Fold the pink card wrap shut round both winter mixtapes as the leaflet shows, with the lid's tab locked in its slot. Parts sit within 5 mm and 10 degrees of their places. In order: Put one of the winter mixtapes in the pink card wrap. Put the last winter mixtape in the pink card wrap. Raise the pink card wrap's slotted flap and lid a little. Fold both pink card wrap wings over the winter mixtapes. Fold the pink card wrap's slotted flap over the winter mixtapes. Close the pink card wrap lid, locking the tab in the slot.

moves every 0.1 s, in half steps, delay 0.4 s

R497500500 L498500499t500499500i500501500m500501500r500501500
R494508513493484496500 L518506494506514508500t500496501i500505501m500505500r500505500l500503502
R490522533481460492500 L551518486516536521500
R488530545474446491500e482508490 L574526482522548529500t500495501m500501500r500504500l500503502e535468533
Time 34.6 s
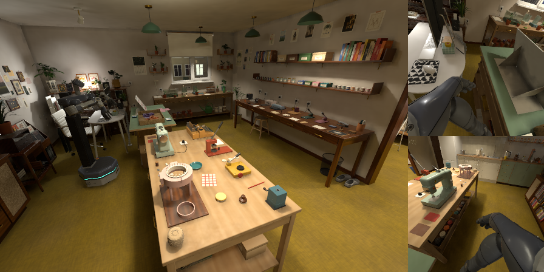C523 R218639741547586521531506405096t515488623i521606624m504606625r487607622l472604602e146606691 L141643932571570509541470414096t515512623i521394624m504394625r487393622l472396602e063652919

R487532549472442489500e479506490 L579528478525550532500t500498500m500502500e541460538
R485532551474442488500e478510489 L578528477526552531500t500499500e548460533
R484532549474440488500e478512489 L578526477524552531500e556462533
R484532549472440489500e478510489 L579526475524552531500e563460531
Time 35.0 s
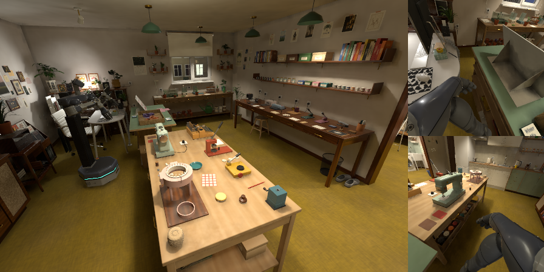C523 R216643748545586522554493416096t515488623i521606624m504606625r487607622l472604602e144607689 L151647929561579501524483404094t515508624i521399625m504398625r487398622l472399604e068648924

R484532549474442491500e481510492 L579528475524552531500e567460526
R485534548474442491500e482508493 L579528475525552529500e570460520
R487532549474442488500e485502495 L580528474525552529500e574460516
R487532549474442488500e493496499 L577530474524552531500e577464508
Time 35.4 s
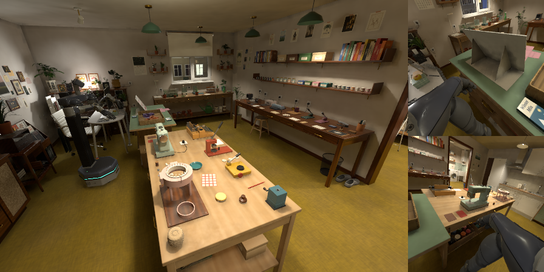C523 R213651759542588523584472453096t515488623i521606624m504606625r487607622l472604602e139609687 L168654924539592497486503401093t515507624i521399625m504399625r488399622l472399604e080639931

R485532548472442489500e500492500 L577530474524552531500e578466504
R485532548472442489500e509486505 L579528473524552531500e581466498
R487532549475442489500e519478511 L579530473524552531500e586470489
R491522535482458493500e518480510 L579530473525552529500e584474482
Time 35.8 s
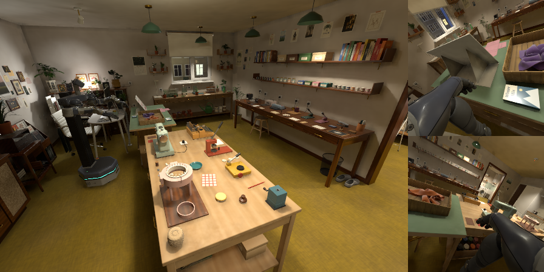C523 R210658770539589522592460500096t515488623i521606624m504606625r487607622l472604602e137610686 L185661919516599504447512416093t515507624i521399625m504400625r488399622l472399604e097631935

R497508513493482496500e509492505 L577530471525552529500e585478478
R499500502498496499500 L561536475520542525500e570492476
L538546483513528516500e544506482
L519538493505516507500
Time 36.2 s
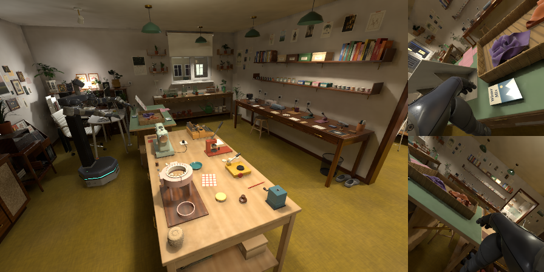C523 R208665780537591521580458543096t515488623i521606624m504606625r487607622l472604602e140606688 L202668914496598520416508446093t515507624i521399625m504400625r488399622l472399604e116624933

L504516498502506501500
hold
hold
hold
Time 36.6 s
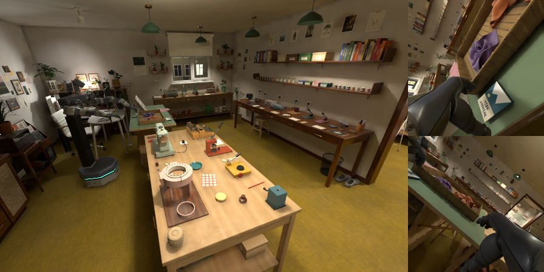C523 R208665781537591521579458545096t515488623i521606624m504606625r487607622l472604602e140605688 L212677910489594532405499468093t515507624i521399625m504400625r488399622l472399604e126624929

R498500499
hold
L497498500
hold
hold
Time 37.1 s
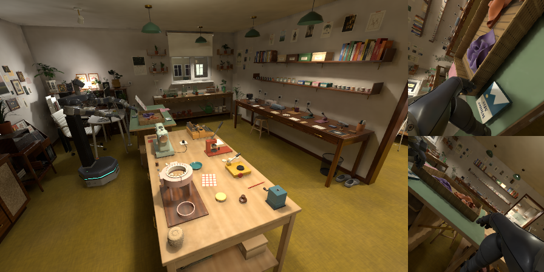C523 R208665781537591521579458545096t515488623i521606624m504606625r487607622l472604602e140605688 L212677910489594532405500468093t515507624i521399625m504400625r488399622l472399604e126624929

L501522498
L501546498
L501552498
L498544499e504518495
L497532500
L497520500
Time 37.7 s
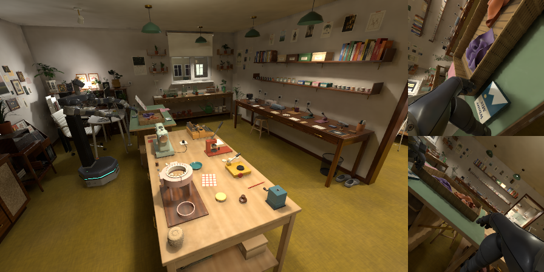C523 R208665781537591521579458545096t515488623i521606624m504606625r487607622l472604602e140606688 L212682910489594532405500468093t515507624i521399625m504400625r488399622l472399604e127627928

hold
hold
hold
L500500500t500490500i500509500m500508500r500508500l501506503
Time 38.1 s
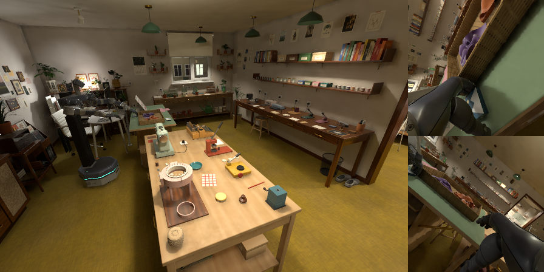C523 R208665781537591521579458545096t515488623i521606624m504606625r487607622l472604602e140606688 L212690910489594532405500468093t515507624i521399625m504400625r488399622l472399604e127630928

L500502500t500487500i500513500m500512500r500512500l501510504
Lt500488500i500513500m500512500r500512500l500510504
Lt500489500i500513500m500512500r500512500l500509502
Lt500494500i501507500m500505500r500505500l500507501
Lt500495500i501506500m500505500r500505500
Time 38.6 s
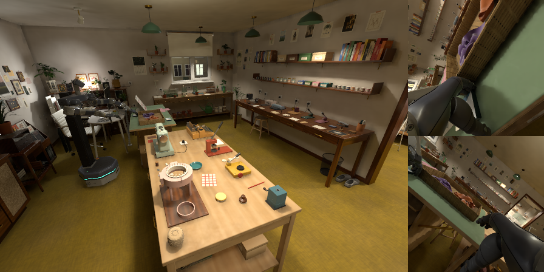C523 R208665781537591521579458545096t515488623i521606624m504606625r487607622l472604602e140606688 L213690910489594533405500468084t515502624i521403625m504404625r488403622l472402606e127630928

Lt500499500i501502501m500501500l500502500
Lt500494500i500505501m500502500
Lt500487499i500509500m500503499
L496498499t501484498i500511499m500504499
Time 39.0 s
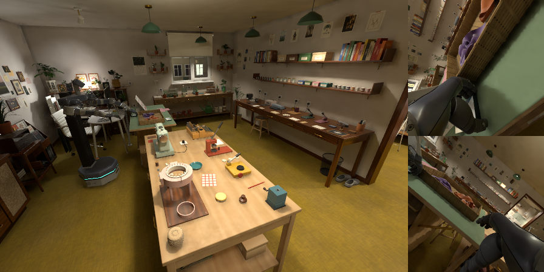C523 R208665781537591521579458545096t515488623i521606624m504606625r487607622l472604602e140606688 L213690910490594533405501468059t515489624i521413625m504416625r488416622l473415609e127631928

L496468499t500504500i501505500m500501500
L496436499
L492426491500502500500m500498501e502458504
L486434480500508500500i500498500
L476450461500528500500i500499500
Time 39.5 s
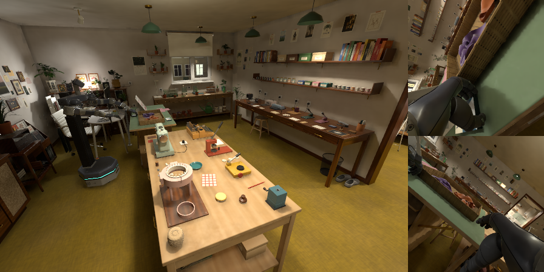C523 R208665781537591521579458545096t515488623i521606624m504606625r487607622l472604602e140606688 L213689910489594532405500468041t516476623i520421625m504420625r488418622l473416609e127629928

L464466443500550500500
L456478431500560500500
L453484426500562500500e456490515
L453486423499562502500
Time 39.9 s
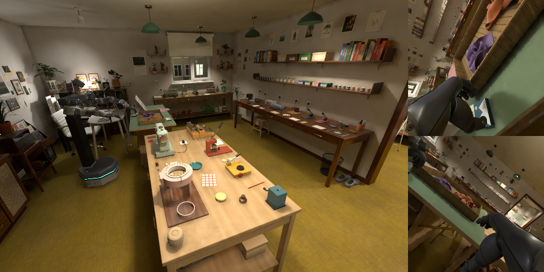C523 R208665781537591521579458545096t515488623i521606624m504606625r487607622l472604602e140606688 L211674907491594533404500474054t515487624i521419625m504418626r488418622l473416609e124622930

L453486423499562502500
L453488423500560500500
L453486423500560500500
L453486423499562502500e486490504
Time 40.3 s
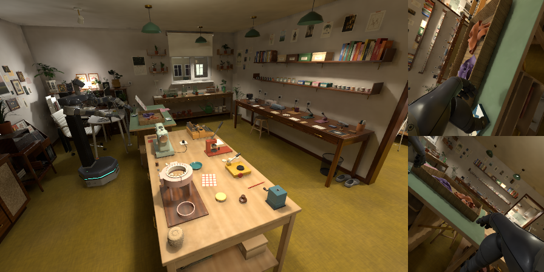C523 R208665781537591521579458545096t515488623i521606624m504606625r487607622l472604602e140606688 L202669891507594534402500519055t515488624i521418625m504418626r488418622l473416609e114620933

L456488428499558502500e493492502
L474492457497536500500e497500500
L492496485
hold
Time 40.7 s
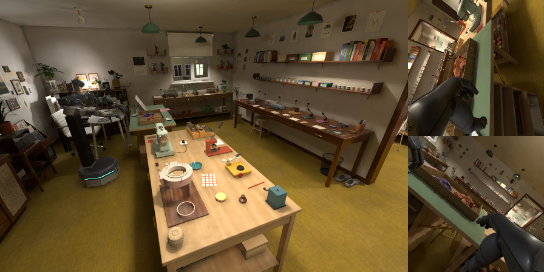C523 R208665781537591521579458545096t515488623i521606624m504606625r487607622l472604602e140606688 L192666874521594528421500561055t515488624i521418625m504418626r488418622l473416609e109619934

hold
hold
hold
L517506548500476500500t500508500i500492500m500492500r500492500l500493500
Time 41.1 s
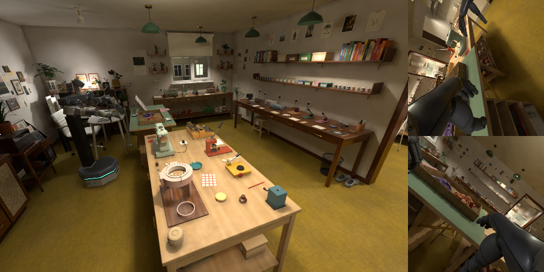C523 R208665781537591521579458545096t515488623i521606624m504606625r487607622l472604602e140605688 L188665866527594522436500577055t515488624i521418625m504418626r488418622l473416609e108619935

L537510595500452500500t500515500i500485500m500486500r500486500l500488497
L544512611500442500500i500487500r500487500
L544512614501442498500l500494498e494498500
L544512614501442498500e503496500
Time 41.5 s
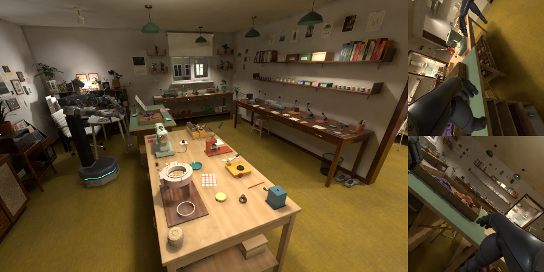C523 R208665780537591521579458545096t515488623i521606624m504606625r487607622l472604602e140605688 L190666870525594524431500572057t515489624i521417626m504416626r488416622l472414609e107619935

L544510611502442501500e517500499
L545510610502444501500e527504497
L544514606501446498500e532508493
L530526579501460498500e526516494
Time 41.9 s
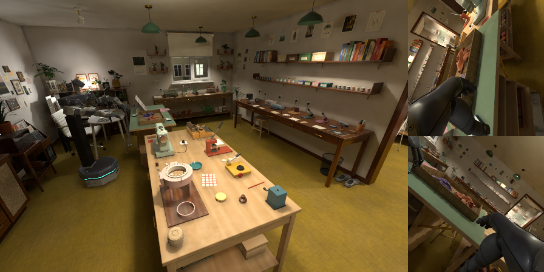C523 R208665781537591521579458545096t515488623i521606624m504606625r487607622l472604602e140606688 L200669896512594532407500536083t515502624i521404626m504404626r488403622l472403606e105620935

L515538544501478498500e517516496
L504526517501490498500e511516496
Le504508498
R498498499 L498498499
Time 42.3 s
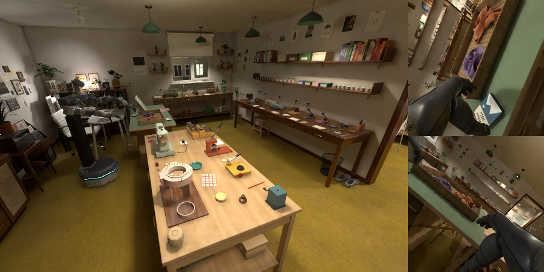C523 R208665781537591521579458545096t515488623i521606624m504606625r487607622l472604602e141606688 L208673918499594533400500499084t515503624i521404626m504404626r488403622l472403606e111622934

hold
L500502500
L498524499
L498546499
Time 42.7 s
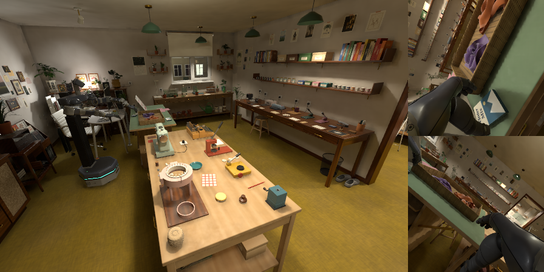C523 R208665781537591521579458545096t515488623i521606624m504606625r487607622l472604602e140606688 L209676920498594534400500494084t515503624i521404626m504404626r488403622l472403606e112624934

L498550499
L498544499e507522495
L498530499e505512497
L498518499
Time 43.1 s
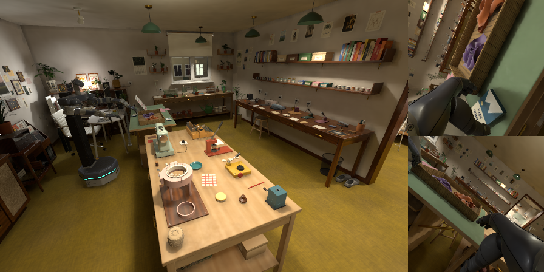C523 R208665781537591521579458545096t515488623i521606624m504606625r487607622l472604602e141606688 L209682920498594534400500494084t515503624i521404626m504404626r488403622l472403606e112627933

L497508497
hold
L497500500
hold
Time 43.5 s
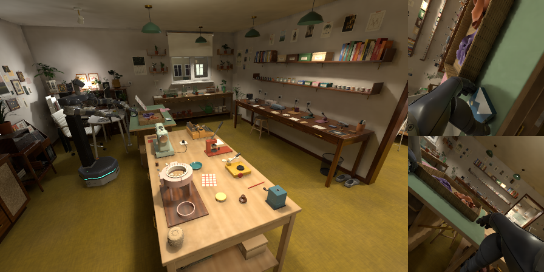C523 R208665781537591521579458545096t515488623i521606624m504606625r487607622l472604602e141605688 L209689920498594534400500494084t515503624i521404626m504404626r488403622l472403606e112631933

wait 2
Lt500491500i500508500m500508500r500508500l500507503
Lt500487500i500512500m500511500r500512500l500510503
L498500499t500488500i500512500m500511500r500511500l500511502
Lt500498500i500501500m500500499r500505500l500504501
Lt500492500i500502500m500501499r500502500
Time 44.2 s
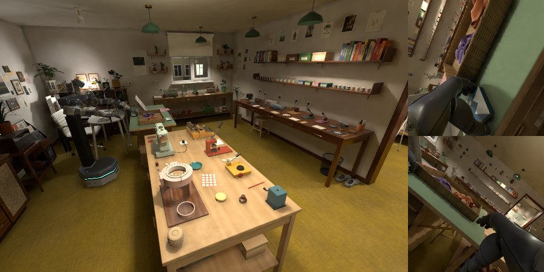C523 R208665781537591521579458545096t515488623i521606624m504606625r487607622l472604602e141606688 L209690920498594534400500494084t515503624i521404625m504404626r488403622l472403606e112631933

Lt500485499i500505500m500503499l500499500
Lt500482499i500507500m500505500
Lt500482499i500511500m500508500r500502500l500501500
Lm500509500r500504500l500503500
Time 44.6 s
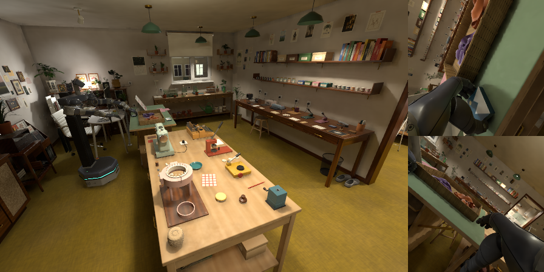C523 R208665781537591521579458545096t515488623i521606624m504606625r487607622l472604602e141606688 L209690920498594534400500494068t515494624i521412625m504412625r488415622l472413609e112631933

hold
Lm500508499
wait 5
L497482500
L497448500
L497424492e503456505
L490424475500504500500e500452506
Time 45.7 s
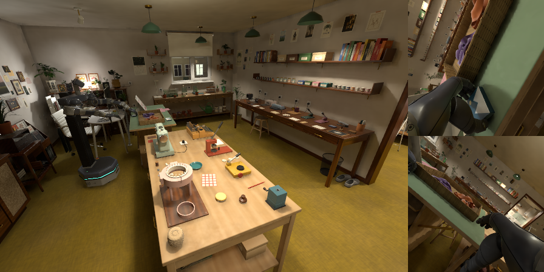C523 R208665781537591521579458545096t515488623i521606624m504606625r487607622l472604602e141606688 L209690920498594534400500494065t515492624i520412625m504412625r487417622l472416609e112631933

L479440451500518500500
L467458425502540501500
L459470407502556501500
L453478392500560500500e475492505
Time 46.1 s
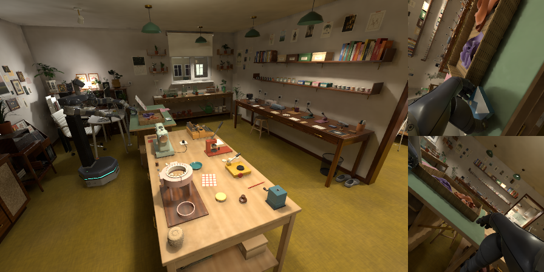C523 R208665781537591521579458545096t515488623i521606624m504606625r487607622l472604602e140605688 L208678918498594534400500495065t515492624i521412625m504412625r487418622l472416609e112623934

L451484385500560500500e487488502
L451484385500558500500e496490502
L451484385499558502500e508496499
L453484383497560500500e518498497
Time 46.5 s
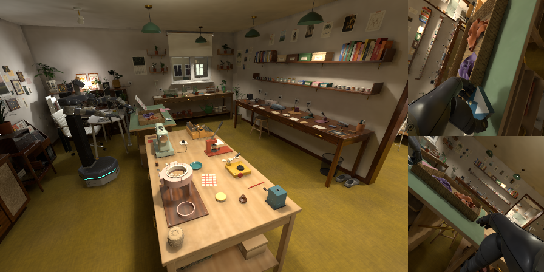C523 R208665781537591521579458545096t515488623i521606624m504606625r487607622l472604602e140605688 L201670901509594534404500527065t515492624i521412625m504412625r487418622l472416609e106620935

L463488411497546500500
L481492457500522500500
hold
hold
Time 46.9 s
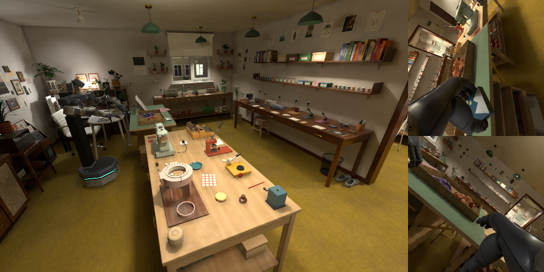C523 R208665781537591521579458545096t515488623i521606624m504606625r487607622l472604602e141605688 L191666875522594526425499566065t515492624i521412625m504412625r487418622l472416609e107618935

L500500500497500500500
Lt499481498
hold
R498496499 L497496500
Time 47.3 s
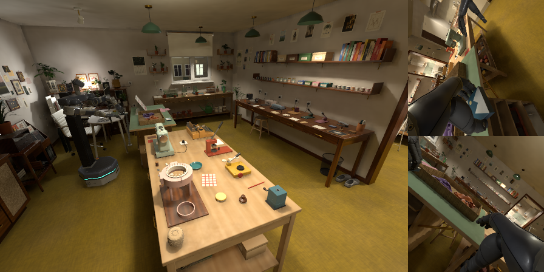C523 R208665781537591521579458545096t515488623i521606624m504606625r487607622l472604602e141606688 L188665866526594523436499577065t515492624i521412625m504412625r487418622l472416609e109618935

R498486499e502488501 L497486500e500486500
R497474500e502476501 L497474500e503472500
R497464500e502464501 L497462500e503464500
R497454500e500452503 L497452500e503460500
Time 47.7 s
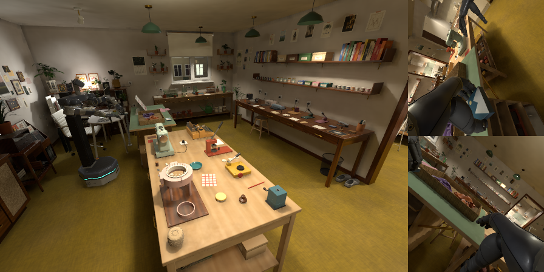C523 R208665781537591521579458545096t515488623i521606624m504606625r487607622l472604602e140605688 L188665866526594521436500577065t515492624i521412625m504412625r487418622l472416609e108619935

R497454500e502454501 L498454499e503460500
R498458499e502460501 L500458500e503460500
R498460499e502462501 L498460499e503460500
R498458499e502460501 L497460500e503462500
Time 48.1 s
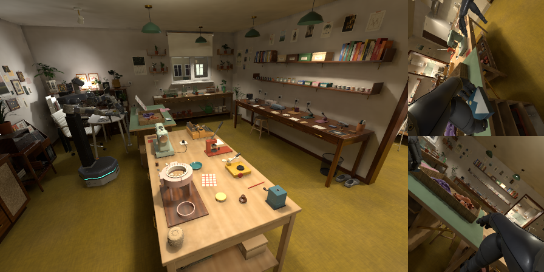C523 R208659781537591521579458545096t515488623i521606624m504606625r487607622l472604602e140597689 L188659866526594522436500577065t515492624i521412625m504412625r487418622l472416609e108611935

R497458500e503460500 L497458500e501460498
R497456500e503458500 L497454500e503456500
R497458500e503460500 L497456500e503456500
R498456499e502458501 L498456499e503456500
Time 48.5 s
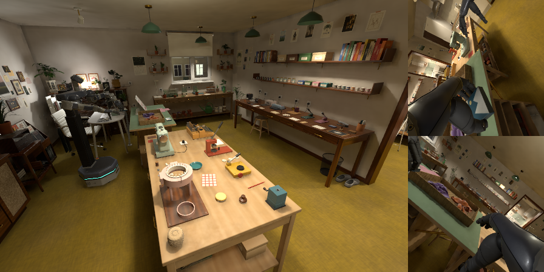C523 R208649781537591521579458545096t515488623i521606624m504606625r487607622l472604602e140588689 L188649866526594522436500577065t515492624i521412625m504412625r487418622l472416609e109602935

R498456499e502458501 L498458499e503458500
R498456499e502458501 L497456500e503458500
R497458500e503460500 L497456500e501458498
R497460500e503464500 L497460500e503460500
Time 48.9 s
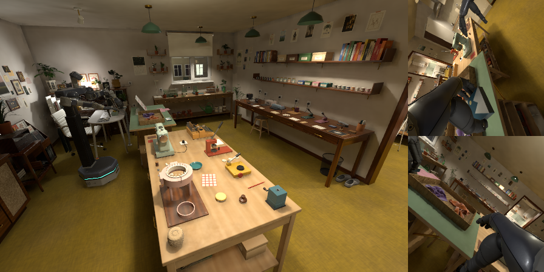C523 R208640781537591521579458545096t515488623i521606624m504606625r487607622l472604602e140578688 L188640866526594522436500577065t515492624i521412625m504412625r487418622l472416609e108592935

R497468500e504472498 L498468499e503464500
R498480499e504484501 L498480499e504476501
hold
L497498500
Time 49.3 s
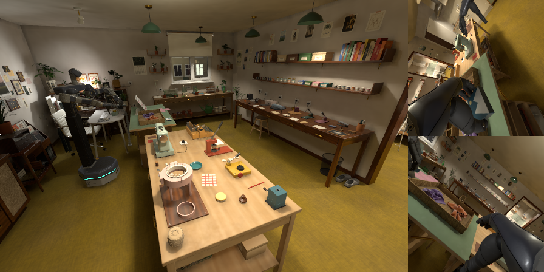C523 R208630781537591521579458545096t515488623i521606624m504606625r487607622l472604602e140569688 L188630866526594522436500577065t515492624i521412625m504412625r487418622l472416609e108583935

hold
Lt501481498
hold
R497498500
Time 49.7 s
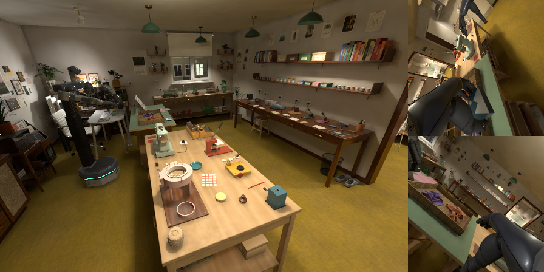C523 R208627780537591521579458545096t515488623i521606624m504606625r487607622l472604602e140567688 L188627866526594521436500577065t515492624i521412625m504412625r487418622l472416609e108580935

B503498496
B508496489
B514493482
B519490476
B524487470
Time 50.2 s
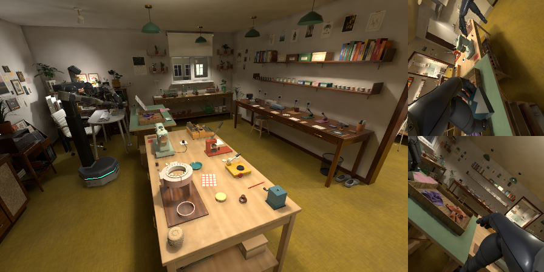C523 R208627780537591521579458545096t515488623i521606624m504606625r487607622l472604602e140567688 L188627866526594521436500577065t515492624i521412625m504412625r487418622l472416609e109580934

B528485464
B532483459
B536480453
B540478448
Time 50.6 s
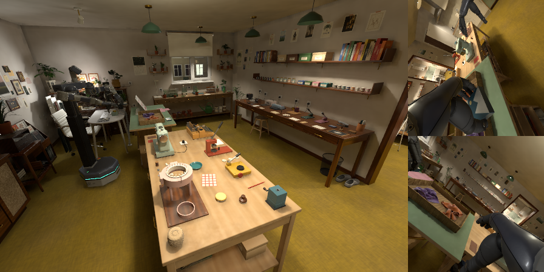C523 R213627771538591518581458540096t515488623i521606624m504606625r487607622l472604602e141567681 L199627857528594520441500581065t515492624i521412625m504412625r487418622l472416609e127580929

B543476443
B546474439
B549472436
L495498496501500498500 B552470432
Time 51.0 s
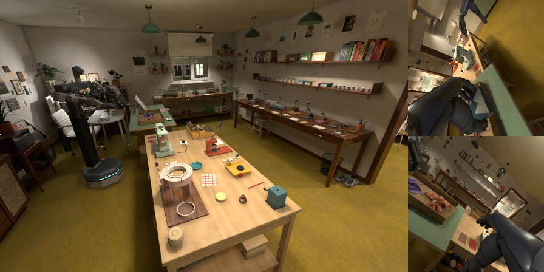C523 R223627748540591513586458528096t515488623i521606624m504606625r487607622l472604602e139567668 L221627836530594516453500588065t515492624i521412625m504412625r487418622l472416609e161580916

B553469429
B555468427
B556467426
B557467425
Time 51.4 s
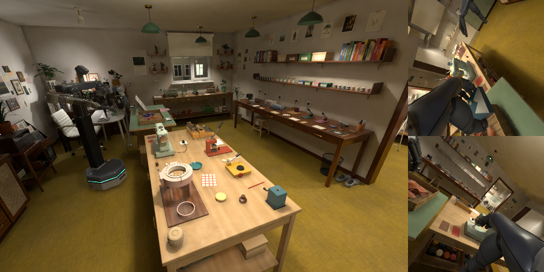C523 R232627713542591505590458511096t515488623i521606624m504606625r487607622l472604602e134567651 L247627800532594510470500596065t515492624i521412625m504412625r487418622l472416609e205580889

L497496497 B557467425
B557467425
B556467426
L494498500 B555468427
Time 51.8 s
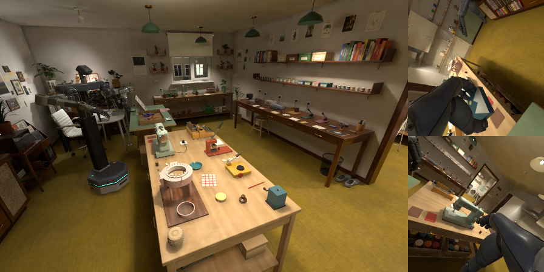C523 R234627671542591496590458491096t515488623i521606624m504606625r487607622l472604602e123567632 L267627752534594502493500600065t515492624i521412625m504412625r487418622l472416609e247580848

B554469428
Lt499482499 B552470431
B550471434
B547473438
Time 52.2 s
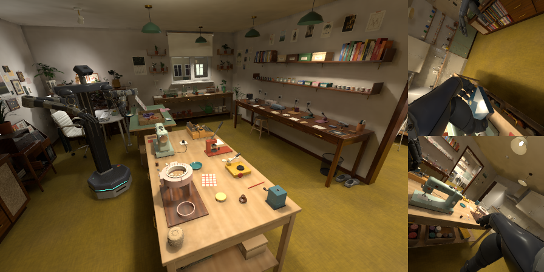C523 R226627628540591486586458470096t515488623i521606624m504606625r487607622l472604602e109567616 L277627699534594495516500599065t515492624i521412625m504412625r487418622l472416609e279580798

B544475442
B541477446
B538479451
B534482457
